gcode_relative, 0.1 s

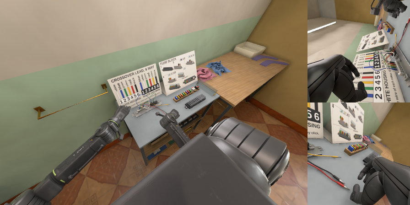R 387 -383 50, 25 -15 -96, 21 -95 21, 6, tips 15 26 91, 15 52 92, 6 37 63, -8 34 56, -18 33 50. L 525 -106 173, 72 -29 -63, -9 86 -50, 6, tips 15 -26 90, 15 -53 92, 5 -37 62, -8 -34 56, -18 -33 49. Base. Head -34 50. Camera 116 -44 699, 53 -36 -77, -56 -83 0

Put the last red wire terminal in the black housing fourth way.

T1 G91 G1 X1.6 Y-2.7 Z-9.9 A1.7 B3.7 C0.1 S0.0
T1 M100 (thumb) 1.0 7.3 -3.0
T1 M100 (index) 2.0 -7.3 -3.0
T1 M100 (middle) 0.0 -0.1 -2.1
T1 M100 (ring) 0.0 0.0 -2.1
T1 M100 (little) 0.8 -0.3 -1.5
T2 G91 G1 X0.0 Y0.0 Z0.0 A0.0 B0.0 C0.0 S6.8
